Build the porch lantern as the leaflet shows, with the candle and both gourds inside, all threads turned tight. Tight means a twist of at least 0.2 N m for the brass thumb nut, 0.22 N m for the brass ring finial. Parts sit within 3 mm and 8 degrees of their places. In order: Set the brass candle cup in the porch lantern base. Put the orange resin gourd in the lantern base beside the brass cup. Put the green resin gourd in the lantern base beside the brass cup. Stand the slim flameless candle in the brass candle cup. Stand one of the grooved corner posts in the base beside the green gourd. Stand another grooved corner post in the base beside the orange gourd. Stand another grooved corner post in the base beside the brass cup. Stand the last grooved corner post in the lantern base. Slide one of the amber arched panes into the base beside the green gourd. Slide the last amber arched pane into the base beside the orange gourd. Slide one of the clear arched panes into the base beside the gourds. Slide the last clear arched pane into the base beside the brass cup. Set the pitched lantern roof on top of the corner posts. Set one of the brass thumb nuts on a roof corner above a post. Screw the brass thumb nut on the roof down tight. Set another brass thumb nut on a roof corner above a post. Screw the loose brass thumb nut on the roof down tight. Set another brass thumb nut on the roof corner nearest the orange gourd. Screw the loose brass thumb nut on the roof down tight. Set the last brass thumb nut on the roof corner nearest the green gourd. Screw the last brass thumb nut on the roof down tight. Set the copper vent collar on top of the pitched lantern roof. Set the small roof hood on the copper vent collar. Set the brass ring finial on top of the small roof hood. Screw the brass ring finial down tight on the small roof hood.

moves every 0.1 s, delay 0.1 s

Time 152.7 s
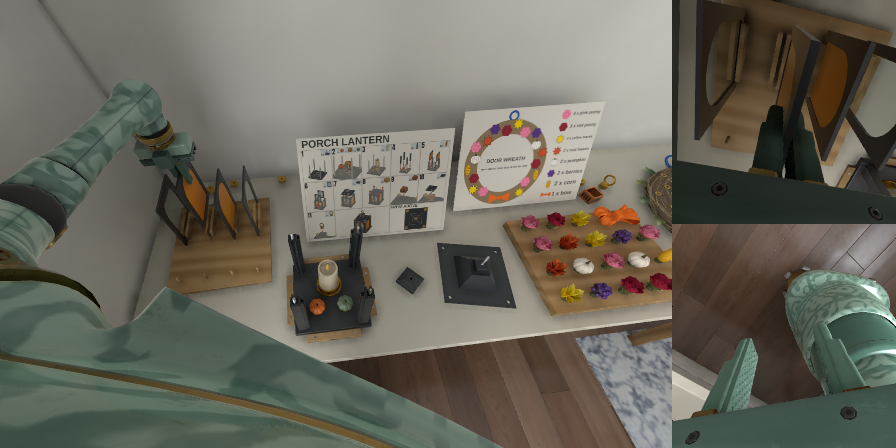C555 R582653216500600500448500414048e632555186 L409634372501600502599498514004e399577300 E524555

L524449489
L528453487
L535459483
L542468480
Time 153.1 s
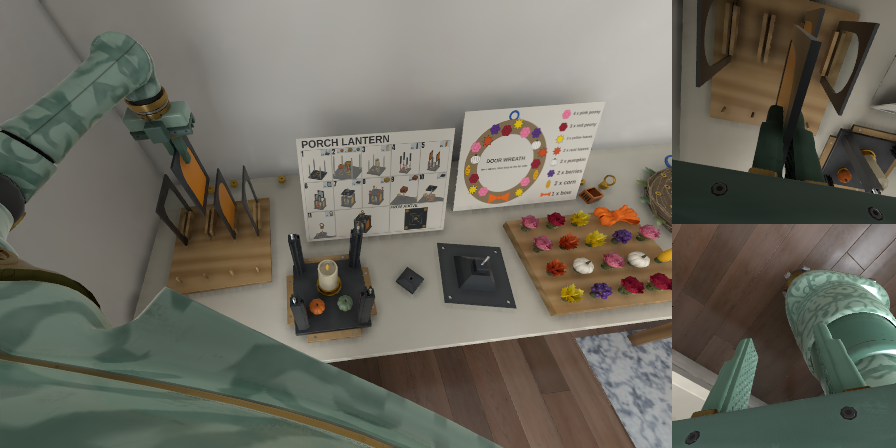C555 R582653216500600500448500414048e632555186 L418613368501600502599499514004e392568299 E524555

L548478477
L550487477498501499500
L552492476e513505512
L552493475e517506514
